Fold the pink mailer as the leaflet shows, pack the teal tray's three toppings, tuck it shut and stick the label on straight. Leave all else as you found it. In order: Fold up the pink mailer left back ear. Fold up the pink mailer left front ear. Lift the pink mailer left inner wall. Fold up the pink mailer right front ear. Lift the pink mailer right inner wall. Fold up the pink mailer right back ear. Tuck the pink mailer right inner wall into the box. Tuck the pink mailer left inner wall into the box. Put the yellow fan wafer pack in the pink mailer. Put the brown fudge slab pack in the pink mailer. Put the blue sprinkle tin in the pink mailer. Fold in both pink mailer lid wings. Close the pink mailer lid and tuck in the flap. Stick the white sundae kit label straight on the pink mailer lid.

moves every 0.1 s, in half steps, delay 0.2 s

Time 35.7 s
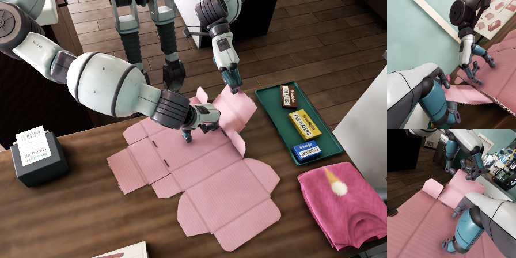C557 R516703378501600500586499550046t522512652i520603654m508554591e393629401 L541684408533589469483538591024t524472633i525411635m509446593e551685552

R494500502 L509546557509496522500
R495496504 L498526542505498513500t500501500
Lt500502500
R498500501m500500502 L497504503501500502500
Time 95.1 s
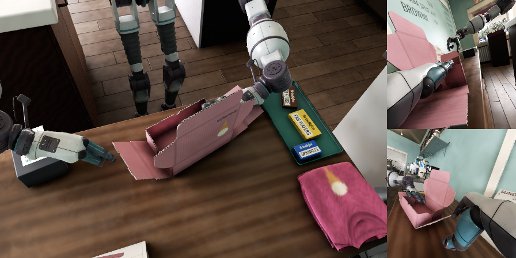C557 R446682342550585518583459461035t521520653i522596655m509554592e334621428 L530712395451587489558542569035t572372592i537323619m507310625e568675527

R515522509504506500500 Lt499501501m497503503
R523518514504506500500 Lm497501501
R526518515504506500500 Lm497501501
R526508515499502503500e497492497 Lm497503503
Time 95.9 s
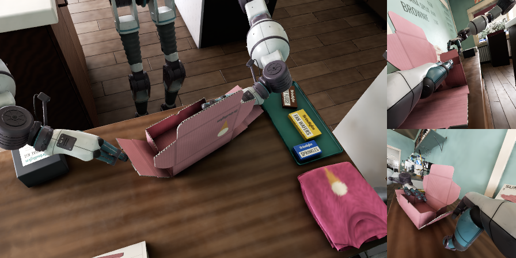C557 R454686349547587516584462461035t521520653i522596655m509554592e334621428 L530712395451587489558542570035t574372592i537323619m506311626e568675527

R543476519480468504500 Lt500501502
R542480517481468501500 Lt499501502
R541488515485468500500 Lt498501502
R543494515488468496500e540516477
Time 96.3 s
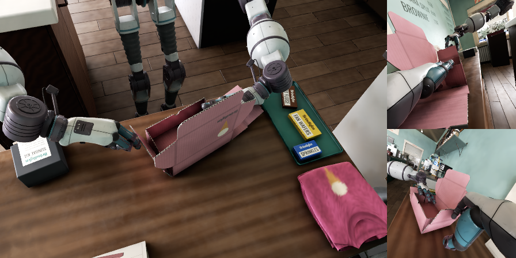C557 R463680353541590511591460487035t521520653i521596655m509554592e339622424 L530712395451587489558542570035t574372592i537323619m506311626e568675527

R543496515488468496500
R537498511488468496500 Lt498500502
R526504506488470496500
R520506500488472496500 Lm498501502
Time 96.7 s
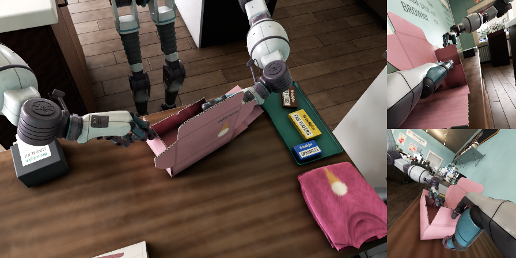C557 R471679356541590512590458513035t521520653i521596655m509554592e347625420 L530712395451587489558542570035t572372592i537323619m506311626e568675527

R519506499488472496500 Lt499501501
R521508498488472498500
R522508500488472498500 Lm498502503
R525512503488472498500 Lt501501501m498502502
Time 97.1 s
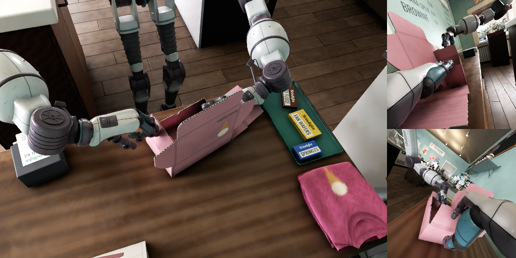C557 R475680357542590511583457535034t521520653i521595655m509554592e355629416 L530712395451587489558542569036t571372592i537323619m506309625e568675527

R532522508490474498500 L503516501t503501501m498501501
R533530512492482501500i499503500e535510485 Lm497504505
R526532511i499504500e520506492 Lt500500501m497502502
R518528508497498503500e509504496 Lt498500501m496503502
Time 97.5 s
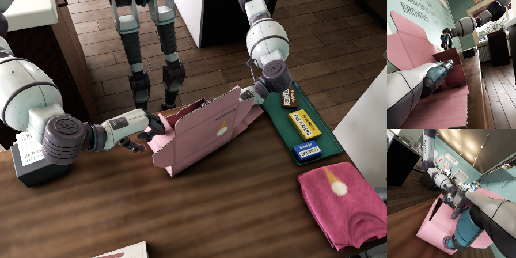C557 R481683359541590512575459552034t521520653i521594654m509554592e364632413 L530712395451587488559542569035t573372592i537323619m507310626e568675527

R514530507498500505500i500504500 Lm496502501
R512526504498500505500
Lm496500498
R504506498i499500500 Lm496500498
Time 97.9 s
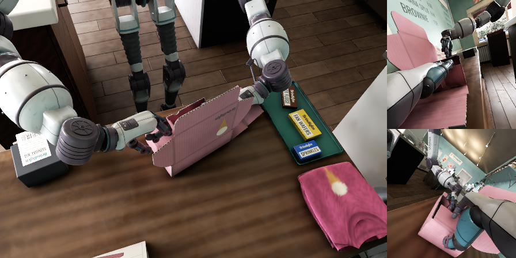C557 R483688360539592510575462554036t521520653i521598654m509554592e366633412 L530712395452587488559542569034t572372592i537323619m507313629e568675527

Ri500499500 Lt499500502m496499497
Lm496499496
R504502498503498501500t500503500i501497500 Lm496498495
R511500500512496502500t500505500i501495500 Lm496498494
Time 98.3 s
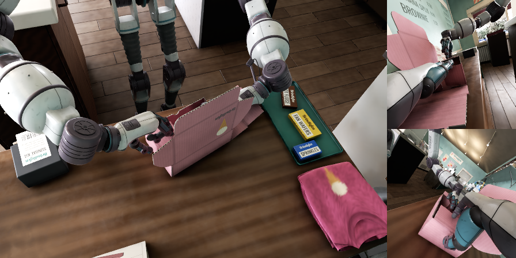C557 R484689361539592510575462554036t522520653i521599654m509554592e366633412 L530712395452587488559542569035t573372592i537323619m506311627e568675528

R514500503515496500500 Lt499501502m498498495
R510504502512498497500t500504500i500495500 Lm499496493
R504510500502498499500t500499500i500496500 Lm499502502
R505516502495500509500i500496500 Lm500503505
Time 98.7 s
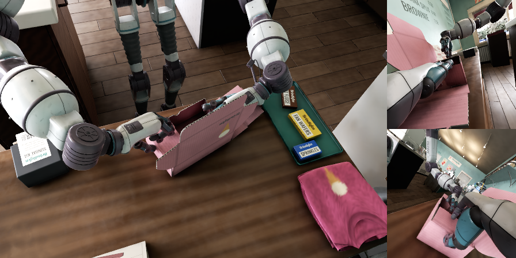C557 R485688361539590519574457552030t522523653i522594654m509554592e370634411 L531712395451586489558542570036t572372591i537323619m504307618e568675527

R507522501488500518500i501495500 Lt499501503m500504507
R504524500485500521500 Lm500503506
R502524499483500522500i501495500 Lt499501502m500503505
R500524500482500525500t500505499 Lt500502502m500503505
